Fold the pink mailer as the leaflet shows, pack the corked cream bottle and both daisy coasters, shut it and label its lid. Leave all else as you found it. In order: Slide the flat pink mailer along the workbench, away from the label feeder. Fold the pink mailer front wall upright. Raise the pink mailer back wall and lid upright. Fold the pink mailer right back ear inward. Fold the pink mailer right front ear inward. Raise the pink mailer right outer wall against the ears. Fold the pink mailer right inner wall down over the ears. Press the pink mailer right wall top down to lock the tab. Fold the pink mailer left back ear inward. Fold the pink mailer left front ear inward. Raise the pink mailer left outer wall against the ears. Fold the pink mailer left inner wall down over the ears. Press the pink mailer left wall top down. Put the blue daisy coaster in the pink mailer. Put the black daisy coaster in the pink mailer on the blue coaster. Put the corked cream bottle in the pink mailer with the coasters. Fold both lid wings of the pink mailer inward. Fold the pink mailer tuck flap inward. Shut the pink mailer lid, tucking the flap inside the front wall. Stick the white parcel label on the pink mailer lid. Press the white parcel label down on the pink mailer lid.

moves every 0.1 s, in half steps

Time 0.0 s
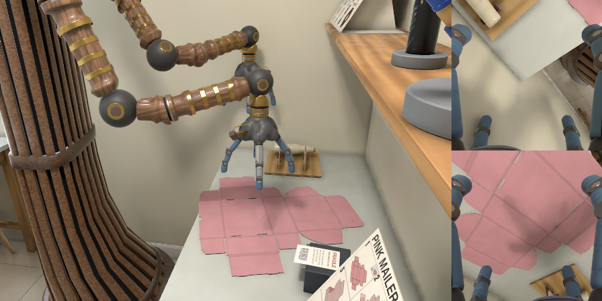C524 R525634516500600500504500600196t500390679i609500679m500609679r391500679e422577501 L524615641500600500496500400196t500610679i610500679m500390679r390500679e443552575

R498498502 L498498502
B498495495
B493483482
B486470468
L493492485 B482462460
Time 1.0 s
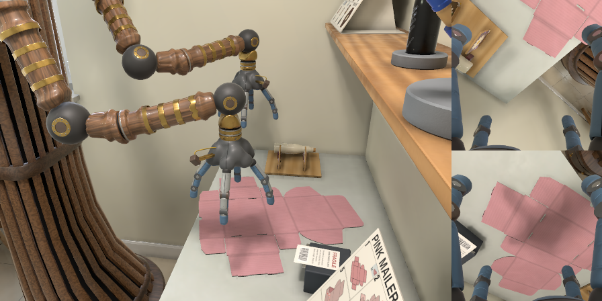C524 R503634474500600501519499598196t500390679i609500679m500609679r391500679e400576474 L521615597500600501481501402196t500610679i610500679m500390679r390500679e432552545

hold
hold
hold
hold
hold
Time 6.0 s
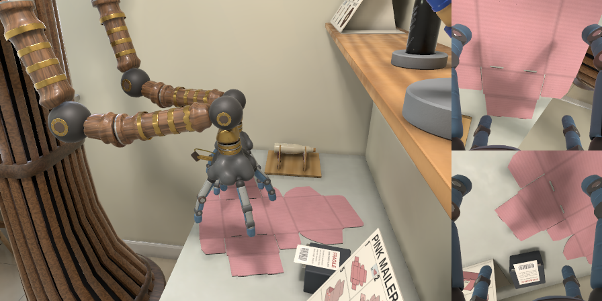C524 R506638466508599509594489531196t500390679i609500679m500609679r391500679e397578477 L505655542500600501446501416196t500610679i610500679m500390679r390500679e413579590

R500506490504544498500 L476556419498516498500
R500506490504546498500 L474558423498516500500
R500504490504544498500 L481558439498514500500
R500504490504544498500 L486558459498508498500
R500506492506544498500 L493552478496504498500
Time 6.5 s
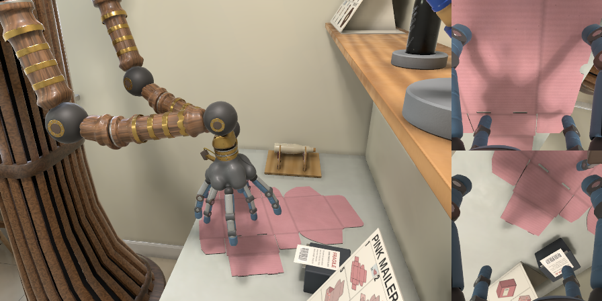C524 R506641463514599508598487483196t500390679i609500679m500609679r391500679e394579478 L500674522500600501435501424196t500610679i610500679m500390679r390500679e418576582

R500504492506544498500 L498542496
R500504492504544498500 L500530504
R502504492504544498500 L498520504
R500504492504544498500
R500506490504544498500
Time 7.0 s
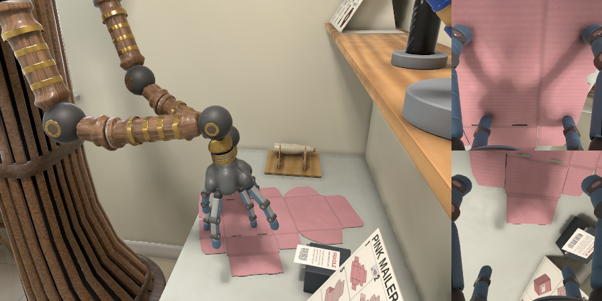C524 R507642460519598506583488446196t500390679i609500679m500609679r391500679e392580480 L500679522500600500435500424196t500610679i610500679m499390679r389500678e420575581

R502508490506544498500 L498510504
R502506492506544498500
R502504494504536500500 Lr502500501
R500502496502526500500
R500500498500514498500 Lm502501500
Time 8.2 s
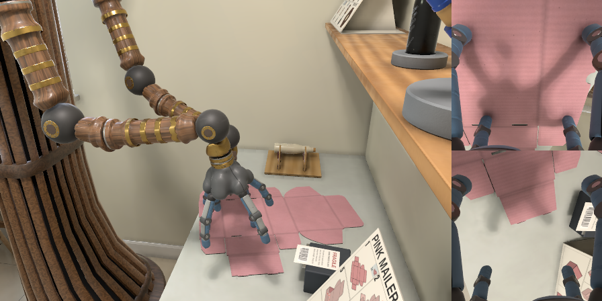C524 R507644457522597503556489418196t500390679i609500679m500609679r391500679e391580481 L500679522500600500435500424196t500610679i610500679m499390679r390500678e421575581

Lt500498500m502502500
R498498502 Lr504499502
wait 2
L478508509500504500500m502502501
L457508516500510500500
L439508525500514500500
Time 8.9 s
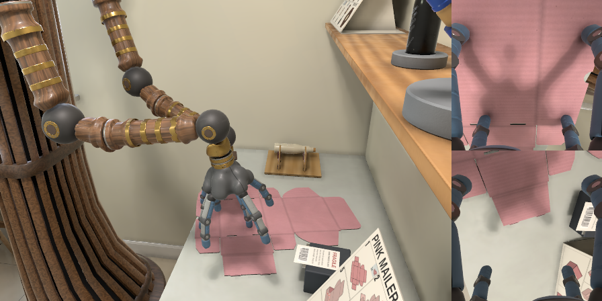C524 R507644457522598503556490418196t500390679i609500679m500609679r391500679e390580481 L495679523500600500431500427196t500609679i612499678m502390678r392499680e417576583

L429508531500516498500i498501500r502501500
L424508536498516498500i497501501m499502501
L426508535498516500500i496501501m498502501r501502500
L427508533500516500500r500502500
R498502504 L429508531500514500500t500500501i496501501m497503501
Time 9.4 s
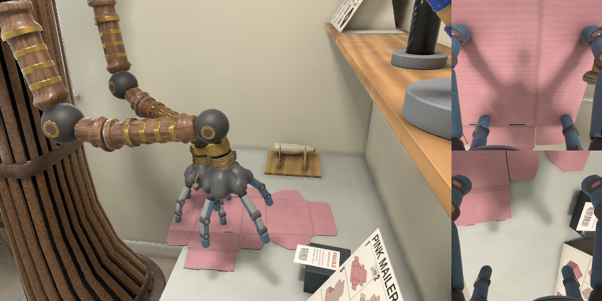C524 R507644457522597503556489418196t500390679i609500679m500609679r391500679e390580481 L478679530501600500422500438196t500609679i612500678m502389678r392500679e400582596

R495512522 L439506527500512502500t500501500r499501500
R488524543 L455506522500510502500i496501502m497504501r499501500
R481536563 L473506513m497504502
R478544577 L488502509i496502502r499500500
R480546581500500500500 L494488506m497504502r499500500
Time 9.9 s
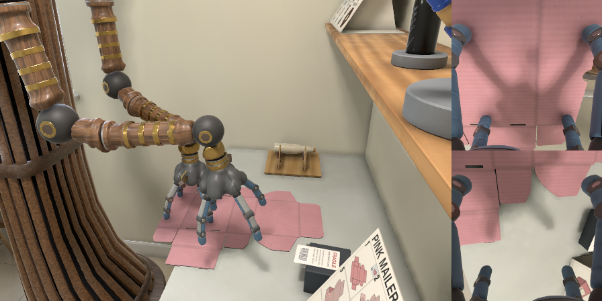C524 R503653472522598502556490418196t500390679i609500679m500609679r391500679e385582485 L468679534502600500418501443196t500610679i610500679m500390679r391501679e392584602

R480546579 L494472510500500502500t500497500i495501501m498505501r502499500
R482542577500500504500 L490470541497500488500t500492500i493499500m500508500r508499500
R481538573500500506500 L480476577495500476500t500488500i490499499m502509499r511499500
R487534573498500510500 L470482597495500470500t500490500i491499499m501509499r510500499
R491534574499500514500 L469482600494500466500t500492500i490500499m501509499r510500499
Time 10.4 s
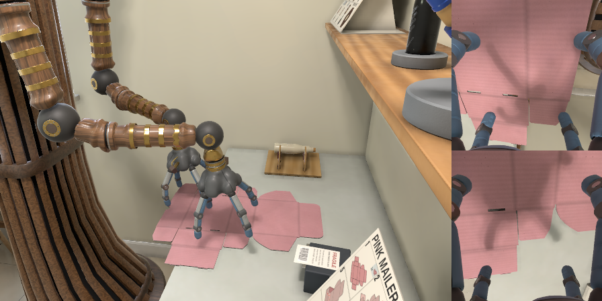C524 R499665493515599501556493418196t500390679i609500679m500609679r391500679e384582488 L464673551519598496419513443174t500597679i596500679m500403679r403500679e376584617

R497532570499500516500 L472492593494500464500t500494500i489500500m500510500r511500500
R497532568499500518500 L476504583494500460500t500495500i490500500m500511500r511500500
R499534558499500516500 L479518565494500458500t500494500i495500500m500504500r505500500
R498536548499500512500 L480528547492500458500t500493500i496500500m500504500r504500500
R495536528500500508500 L481528531492500464500t500499500i492500500m500507500r508500500
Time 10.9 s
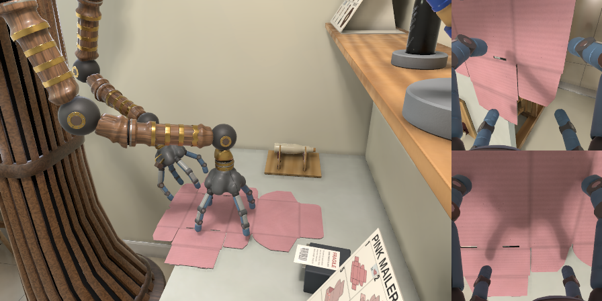C524 R498675509501600499556499417196t500390679i609500679m500609679r391500679e398579490 L460676569552585490428537441155t500587679i586500679m500413679r414500679e351575637

R496534510 L483524519495500472500t500495500i484500500m500515500r516500500e460484506
R496526502 L488514509497500482500t500493500i484500500m500517500r516500500e480492501
R496520498 Lt500497500i505500500m500496500r495500500e492498500
R496514498
hold
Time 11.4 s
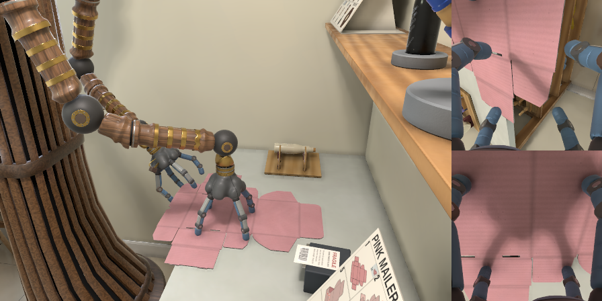C524 R498679510500600500557500417196t500390679i610500679m500610679r390500679e401578490 L458678571561579488432544441147t500584679i582500679m500418680r418500679e346573637

hold
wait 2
Rm501500500
Rr501501501 L498498498
Rt500501501 L498496498
hold
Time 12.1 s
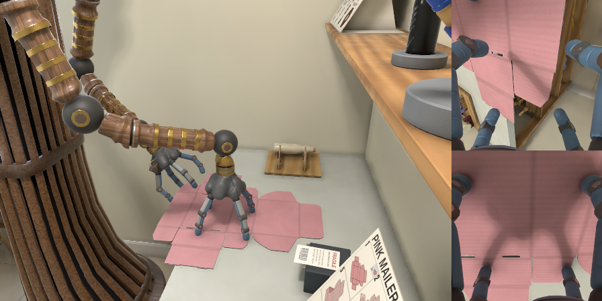C524 R498679510500600500557500418196t500390679i609500679m499610679r390500679e401578490 L458678571561579488432543441150t500585679i584500679m500416679r415500679e346573637

Ri501500500r502501501
Rt500501500r502501500
Rm502500500
L506500496
Ri501499500 L519498487
L527488483
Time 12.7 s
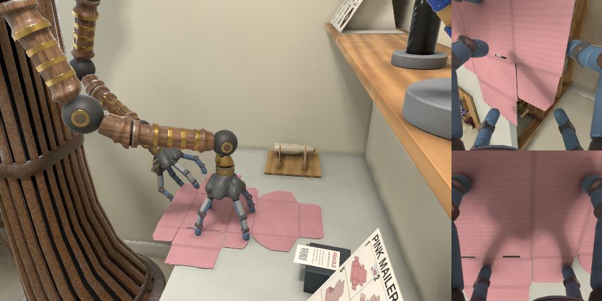C524 R498679510500600500556500417196t500390679i610500679m500610679r390500678e401578490 L461678569561579488432544441150t500585679i584500679m500416679r415500679e347574636

Rm501499501 L529470485
Rt500502501 L527454487
Rr502500502 L524442489t500498500
L526436489
Ri501499499 L534438488t500497500e514504501
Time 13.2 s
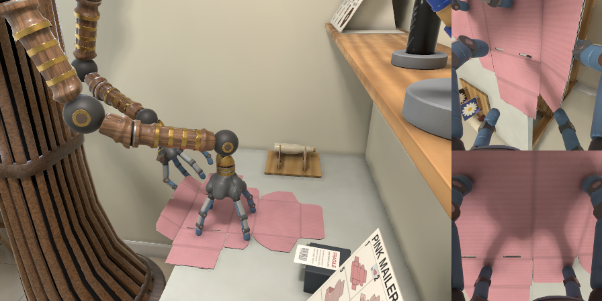C524 R499679510500600500556500417196t500391679i610501679m500611679r390501679e401577490 L467666567560579488431544442151t500586679i584500679m500416679r415500679e349575637

Ri500498499r502499501 L543446488t500497500
L551456486
Rt500501500m500497501r502498500 L557468485
Rt500501500 L563484485t500496500
Rt500501500 L559496487
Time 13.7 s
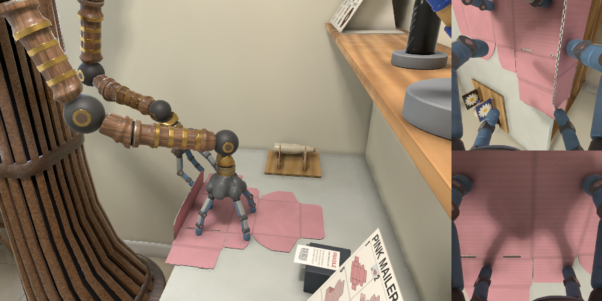C524 R499679510500600500556500417196t500391679i610500678m500611679r390501679e402577490 L483657564560579489432544442151t500586679i584500679m500416679r415500679e358578633

Rt500500501i500498501 L550500490
Rm500497501 L524500495t500495500
Rr502498501 L484494503
Rm500497501 L452496508e471488527
Rt500501500i499498500 L435508513
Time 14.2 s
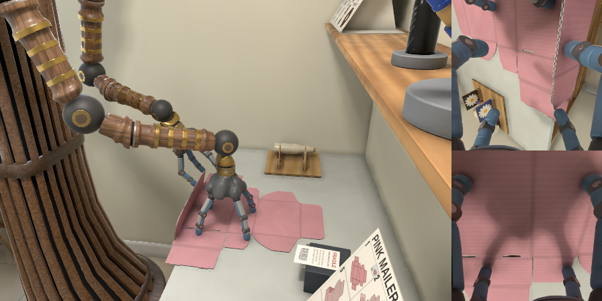C524 R499679510500600500556500417196t500390679i610500679m500610679r390500679e401577490 L482657563560579488432543441148t500583679i584500679m500416679r415500679e358578632

L433528513
L442552511
R492506500t500501500 L464566506t500501500
R492488500i499499501 L496568500t500502500
R504478498t500505500i494500500m499494500r505499500 L518560495t500503500
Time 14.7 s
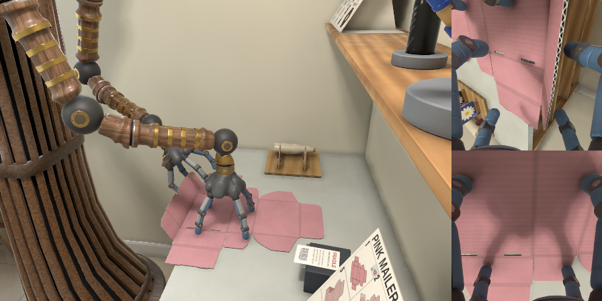C524 R498678510500600500556500417196t500391679i610499679m500608679r392499679e400578490 L472673566561578489432544441148t500583679i584500679m500416679r415500679e353577634

R532478495498500492500t500510499i489501500m500490499r510501499 L522546495
R550482494498500490500t500511499i489501499m500490499r510501499 L514528495
R552484496498500490500t500509500i489501500m500489500r510501500 L504512498
R554484496499500488500t500507500i488501500m500488500r512500500
R552488494499500488500t500505500i488500500m500488500r512500500
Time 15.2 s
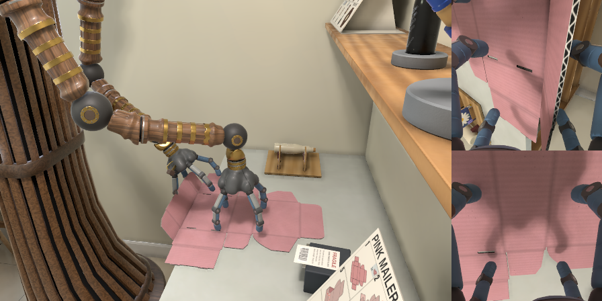C524 R511674509508600498556494417169t500405679i594500679m500593679r406500679e407575490 L475678565561579489432544441149t500584679i584500679m500416679r415500679e357579630

R552486494497500488500t500506500i495500500m500496500e538482492
R552486494498500490500t500507500i495500500m500496500e538482492 Le508500506
R546494494500498490500t500503500i499500500m500499500r501500500
R532508499500498492500t500508501i479500500m500478500r520500500
R514516497t500499500i498500500m500499500r501500500
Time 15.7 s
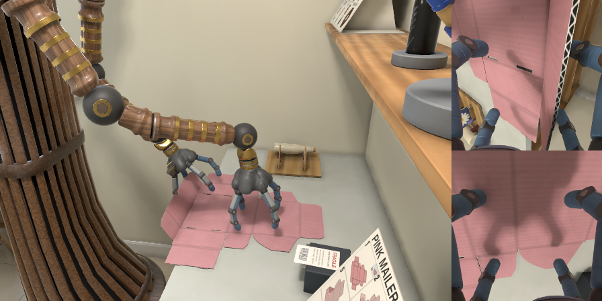C524 R525673507516599497556488418151t500413679i583500679m500583679r417500679e416571490 L475678565561579488432543441149t500584679i584500679m500416679r415500679e358579631

R502520498t500501500i499500500m500499500r501500500
R494520500t500500499i509500500m500509500r491500500
R494516500t500502500
R494514500r496500500
Rr495500500 L500500500
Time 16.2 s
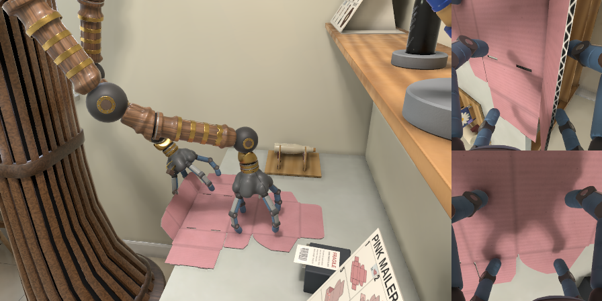C524 R525676507516599497556488418150t500415679i584500679m500584679r419501679e418569490 L475678565561579488432544441149t500584679i584500679m500416679r415500679e358579631

R494512498t500501500r494499500
hold
Rr493498500
Rr492498500 L504498498
Rt500502500 L516496495
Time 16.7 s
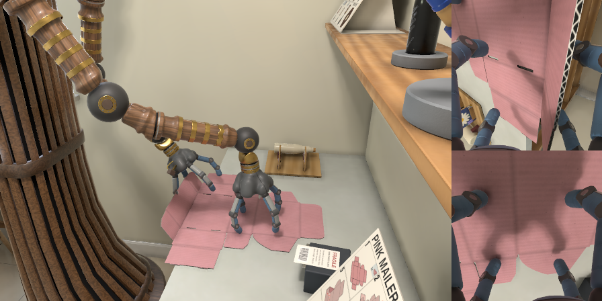C524 R525676507515599497556489418150t500415679i584500679m500584679r419501679e419569490 L476678565561579488432543441150t500585679i584500679m500416679r415500679e358579631

Rr491498500 L532494493
Rt500502501r490498500 L544494492
L544486490500500502500
Rr489498500 L536470492502500504500
Rr490497500 L528454491502500506500
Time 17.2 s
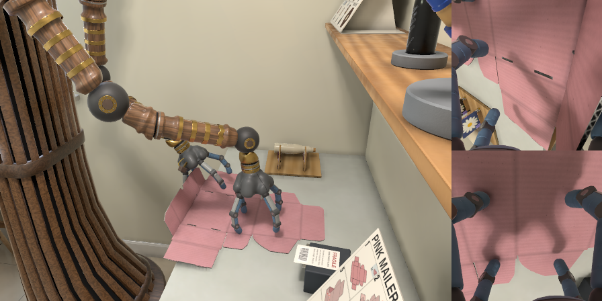C524 R526676507515599497556489418147t500418679i584500679m500584679r415501679e419569490 L486674563559580489431543442151t500586678i584500679m500416679r415500679e364581627

L520442493500500510500
Rt500498500 L520436493501498512500
Rt500497500 L526438491503496512500t500498501
L530440491503498512500
Rt500496500r495497500 L534444490501498514500
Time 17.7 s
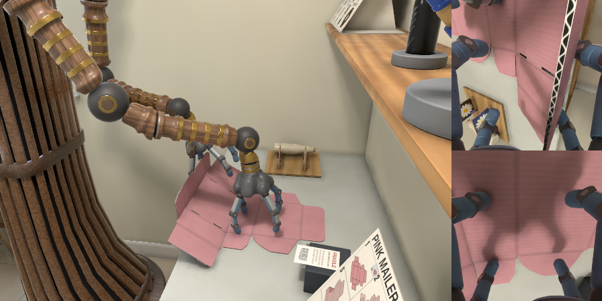C524 R525676507515599496556489418147t500418679i584500679m500584679r412500679e419569490 L492658562549587490426535443151t500586679i584500679m500416679r415500679e369582624

L536452490501496512500t500498500
Rt500495500r496498500 L530462493502498510500t500498500
Rt500495499r497498500
Rr498499500 L488510501498498496500t500498500
Rt500495499r499499500 L466536506498498490500
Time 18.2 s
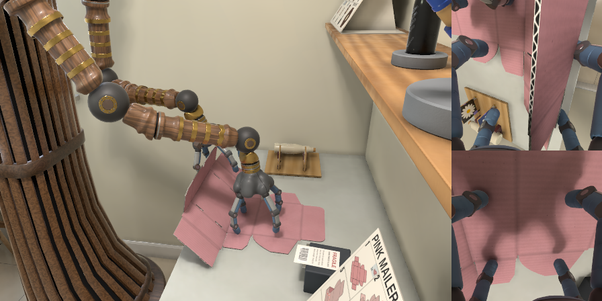C524 R525676507515599496556489418150t500415679i584500679m500584679r412498679e419569490 L495655561546588491425533442150t500585679i584500679m500416679r415500679e374583620

L460552508497498486500
Rr501500501 L460558510497500484500e466490536
L455556512497500486500
Rr501500501 L445550517498500490500
Rr502500500 L433540523
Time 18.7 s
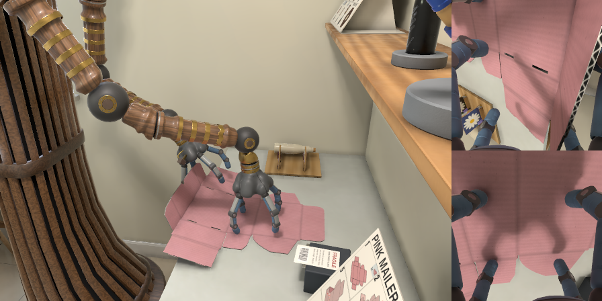C524 R525676507514599496556489418151t500414678i584500679m500584679r412499679e419569490 L482670565555583489429540442149t500584679i584500679m500416679r415500679e363580629

R494498500r503501501 L432516539496500498500t500501500
R494470500t500499501 L445480561490500500500e443470563
R480446501t500506501i496500500m500496500r505501501 L456456578484500501500e445460577
R446444502t500513501i490500500m500491500r510501500 L464450584482500503500e454454584
R418454506t500512500i489500500m500489500r510500500 L482458587480500505500e478458587
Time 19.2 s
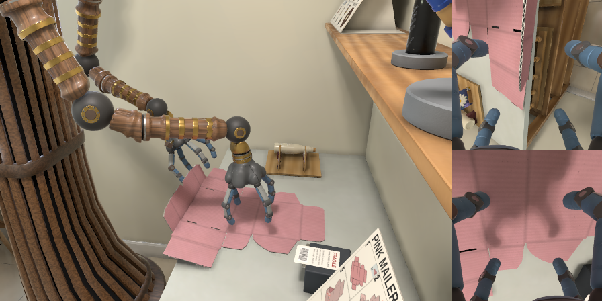C524 R517666508517599497556488418139t500421679i579500679m500579679r420500679e408575489 L469662584554581479429531437149t500584679i584500679m500416679r415500679e348571647

R412462506t500509500i489500500m500489500r510500500 L512470586478500511500e516466589
R416470504500502504500i488500500m500489500r511500500 L536478582475498515500e548472588
R416484506500502510500t500504500i488500500m500488500r511500500 L551482570471494519500
R412498508503500514500t500505500i495500500m500495500r511500500 L561482555469490521500
R408510510503500518500t500509500i495500500m500495500r505500500 L559480525469482521500
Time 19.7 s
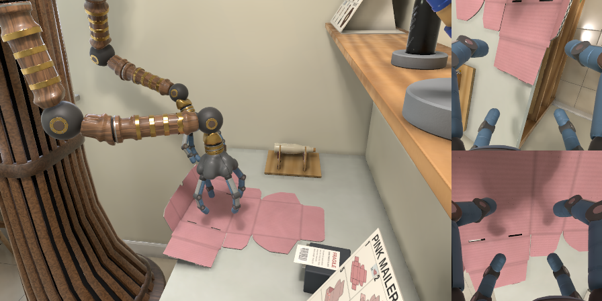C524 R493661510510599498556493418116t500430679i565500679m500565679r435500679e385582491 L481657603542582460431500428149t500584679i584500679m500415679r415500679e360564669

R412520508503500520500t500501499m500498499r502500499 L556478497471474521500
R432536505503500516500t500514497i476500495m500476495r521500495 L551478478473470519500e534532462
R458548502502500510500t500503500i499500500m500498500r502500500 L551478468475468519500e532534452
R478552501500500506500t500508500i492500499m500491499r510500499 L552480464475468519500
R492550500t500498501i511500502m500511502r491500502 L552482462477466519500
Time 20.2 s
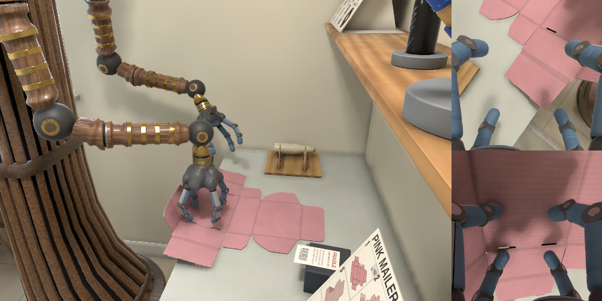C524 R480673512500600500556500417096t500440678i555500678m500555678r445500678e379583492 L496651595539578451458467415149t500584679i584500679m500415679r415500679e370572658

R498544500 L554482461477466519500
R498538498 L554482465477466517500e535530432
R498528498 L555482469477466517500e535526434
R496520498 L553484472477466519500e537526428
R494522498i503501501r499501501 L555488473477466519500e539524424
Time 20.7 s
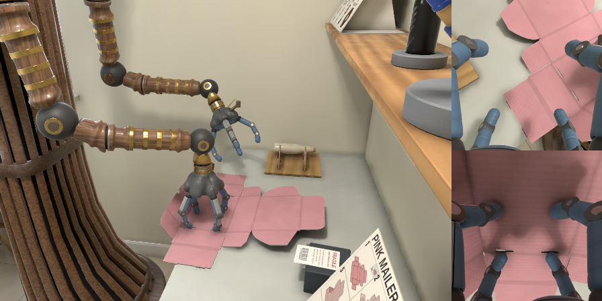C524 R480679512500600499556499417103t500438678i560499678m500561678r439500678e381583491 L512647586542573446495443418149t500584679i584500679m500415679r415500679e379580638

Rt500499501 L559490475477466519500e540520422
Ri504501501m500502501 L561494477477468519500
L561498477477468517500
Rm501503501r498501502 L567502473475466517500
Ri505501502 L571506469475470517500
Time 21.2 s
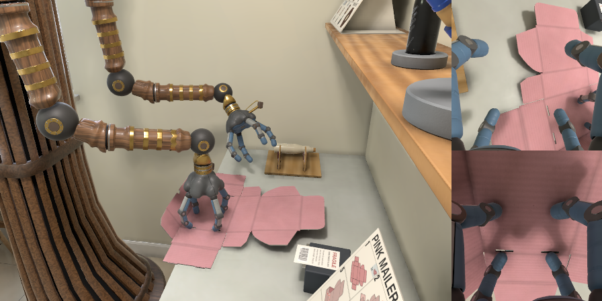C524 R480679512500600500557500418103t500438679i560499678m500561678r438499678e382583491 L528646580546568442527428437149t500584679i584500679m500415679r415500679e393584613

Ri506501502 L570516461481480513500
L568526457484488507500
Rt500498501i506502502m501504501 L564536451488496503500
Ri507502502r497502502 L564544447492504496500
L556540449494508494500
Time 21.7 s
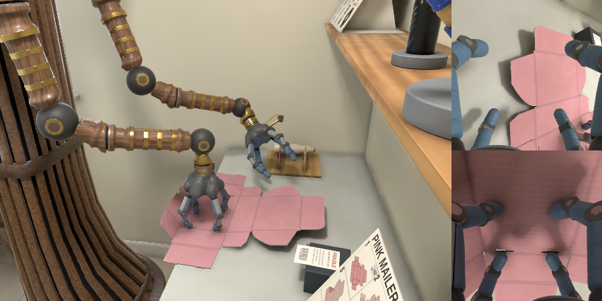C524 R480679512500600500556500417103t500438679i560499678m500561678r439499679e382583491 L549656566547559434535419453149t500584679i584500679m500415679r415500679e420577589

Ri508502502m501505501 L542532460496506494500
L523520477500504496500
Ri509502502
hold
Rt500497500i510503502r496502501 L498498498
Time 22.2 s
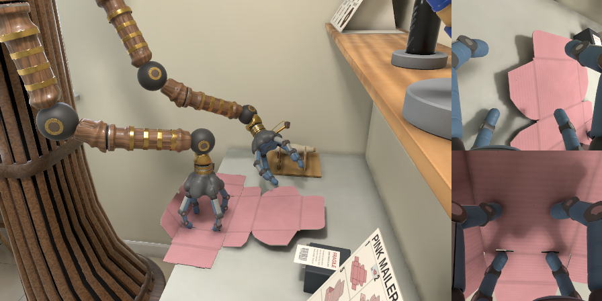C524 R480678512500600500556500417103t500439679i560500678m500561678r439500679e382583491 L554659562546557432532418453149t500584679i584500679m500415679r415500679e431572587

Rm501506502r496502502
Rr495502502 L502504492
Ri511503503 L503508484
R496522498 L505510472
L504512460
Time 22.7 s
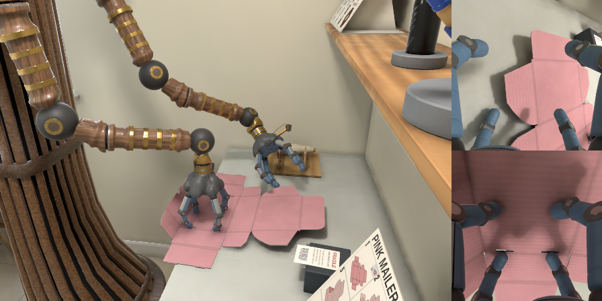C524 R480678512500600499556499417105t500437679i560500679m500562679r439500679e381583491 L555661557546557432532418453149t500584679i584500679m500415679r415500679e432571586

Ri512503502m501506501 L498508448500502500500
Rm501506501r494502502 L491498442502504498500t500502500i502500500m500499500r499500500
Ri513503502 L479482445506514492500t500503500i503500500m500497500r498500500
Ri514503502 L468468449507524484500t500501500i501500500m500499500r499500500
L458462458507530480500t500504500i504500500m500495500r496500500
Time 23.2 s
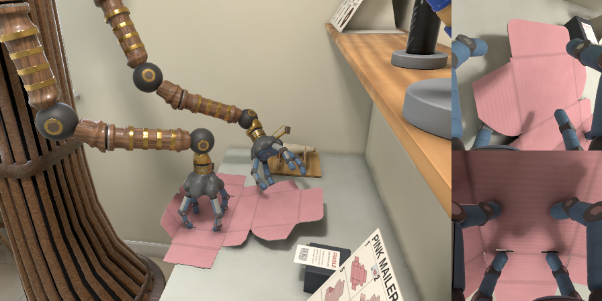C524 R480678512500600499556499417106t500437679i560500679m500562679r439500679e381583491 L551658544543557429521418447155t500586679i586500679m500412679r414500679e428573583

Rt500499500i515503502m501506500 L450464468509534478500t500501500i501500500m500499500r499500500
Rr493502501 L449466474509534476500t500506500i506500500m499495500r494500500
Ri515502502 L447470478507532476500t500501500i501500500m498501500r499500500
Rt500500501i516501502m501503500 L445472482507532476500t500506500i506500500m497497501r493500500
L443474485509532476500t500501500i501500500m497504501r499500500
